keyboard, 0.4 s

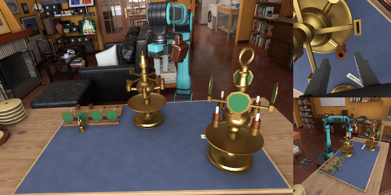R 42 294 785, 0 100 0, 66 0 75, 42. Base. Camera 1405, -4 47 88, 100 8 0

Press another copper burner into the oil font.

> a35 r54 w66 e17
